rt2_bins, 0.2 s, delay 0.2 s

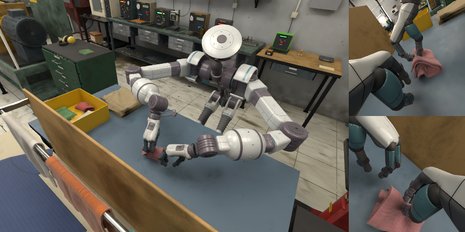R 813 -14 68, 0 0 -100, 97 26 0, 7, tips 21 46 152, 30 73 154, 6 74 154. L 826 122 66, 8 -19 -98, -42 89 -21, 24, tips 22 -36 153, 30 -80 154, 6 -81 154. Base. Camera 1312 462 825, -65 -45 -61, -60 80 5

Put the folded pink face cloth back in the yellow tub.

0 128 128 128 128 128 128 255 128 129 128 128 128 128 128 128 128 128 128 128 128 128 128 204 128 128 128 128 128 128 128 128 128 128 128 128
